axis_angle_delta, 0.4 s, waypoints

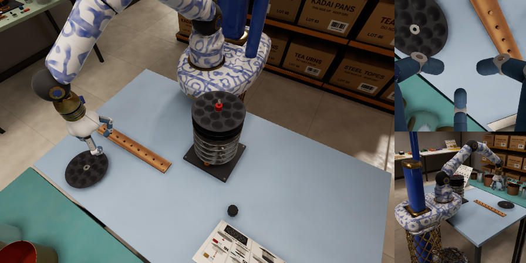R 587 -103 947, -2 1 -100, -39 92 1, 44, tips 0 -30 133, 26 15 132, -26 15 133. Base. Camera 721 378 1515, -48 -32 -82, -52 85 -3

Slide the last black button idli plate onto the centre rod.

position: 7.0 -8.6 -12.1; rotation: -0.13 -0.08 -0.99 3.5; gripper: 4.5; thumb: 0.0 0.0 0.1; index: 0.0 0.0 0.0; middle: 0.0 0.0 0.0
base: 0.0 0.0 0.0
